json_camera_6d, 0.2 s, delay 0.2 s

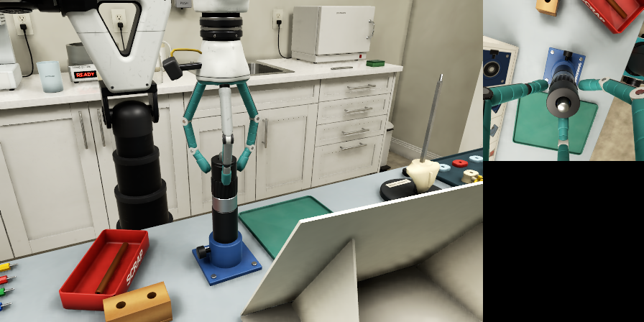R -29 13 580, 0 92 40, -15 -39 91, 49, tips 0 -31 200, 27 15 199, -27 15 200. Base. Camera 432, 0 -92 -40
{"arm": {"position": [-0.029, 0.013, 0.580], "rotation": [-0.989, 0.056, -0.135, -0.146, -0.394, 0.907], "gripper": 0.049, "thumb": [0.000, -0.031, 0.200], "index": [0.027, 0.015, 0.199], "middle": [-0.027, 0.015, 0.200]}, "base": [0.000, 0.000, 0.000]}

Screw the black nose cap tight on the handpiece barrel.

{"arm": {"position": [-0.029, 0.013, 0.580], "rotation": [-0.385, 0.372, -0.845, -0.923, -0.155, 0.353], "gripper": 0.049, "thumb": [0.000, -0.031, 0.200], "index": [0.027, 0.015, 0.199], "middle": [-0.027, 0.016, 0.200]}, "base": [0.000, 0.000, 0.000]}
